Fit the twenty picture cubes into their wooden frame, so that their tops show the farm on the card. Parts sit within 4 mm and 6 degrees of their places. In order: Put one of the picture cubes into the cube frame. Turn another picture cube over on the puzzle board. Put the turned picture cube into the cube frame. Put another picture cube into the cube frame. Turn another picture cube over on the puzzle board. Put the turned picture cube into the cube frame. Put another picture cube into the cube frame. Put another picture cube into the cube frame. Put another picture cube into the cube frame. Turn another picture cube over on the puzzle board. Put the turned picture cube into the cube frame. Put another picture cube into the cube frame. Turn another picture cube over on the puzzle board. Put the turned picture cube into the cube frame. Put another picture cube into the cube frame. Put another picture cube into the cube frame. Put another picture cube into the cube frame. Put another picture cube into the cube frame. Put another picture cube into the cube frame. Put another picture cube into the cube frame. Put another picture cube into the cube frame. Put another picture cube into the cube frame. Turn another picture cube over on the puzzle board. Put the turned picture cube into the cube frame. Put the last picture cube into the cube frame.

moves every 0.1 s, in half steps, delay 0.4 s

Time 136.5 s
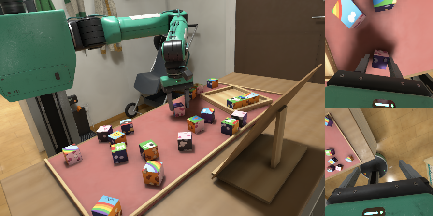C524 R376518346500600500412500453110e285485346 L508590444500600500403500477052e516517535

hold
hold
L498496501
L498480501
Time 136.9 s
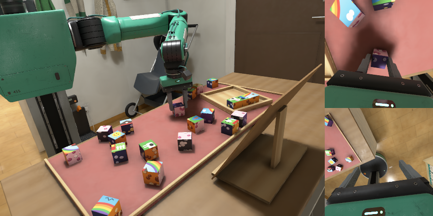C524 R376518345500600500412500453110e285485346 L507590445500600500403500477039e515517536

L498458501
L498440501
L498434501498500499500
L499448498489500497500
L501470496474500495500
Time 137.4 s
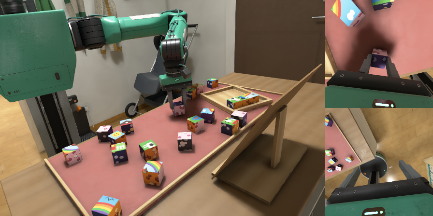C524 R376518345500600500412500453110e286485346 L507586445500600500403500477039e515517536

L501488489451500488500e454530581
L502494485429500484500e427546611
L502492485419502483500e405556622
L503490487421502484500e398554613
